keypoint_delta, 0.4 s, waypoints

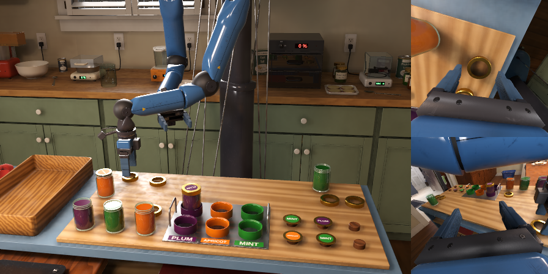R -116 548 1572, 34 18 -92, -94 0 -35, 86. L -291 671 1458, 0 100 0, 10 0 100, 78. Base. Camera 731, -1 36 93, 100 2 0

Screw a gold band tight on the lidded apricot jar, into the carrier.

R500500500 L499530499 B500500500
